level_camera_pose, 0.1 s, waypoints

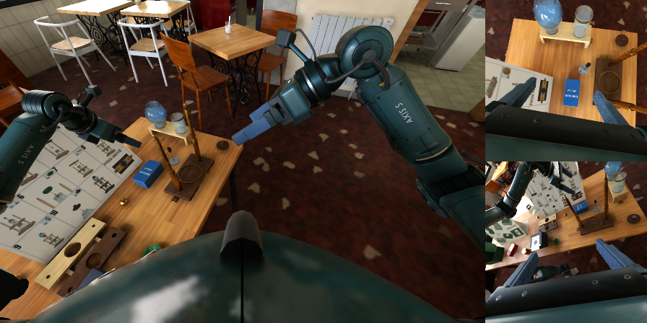R 13 245 299, -75 66 3, 29 29 91, 110. L -386 415 450, 13 87 48, 90 10 -42, 110. Base. Head 0 50. Camera 617, 0 77 64, 100 0 0
R503561325425566503529529591110 L404604363513587548590510458110 B500500500 E500500

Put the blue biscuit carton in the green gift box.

L409626358514591539593501463110 E502499
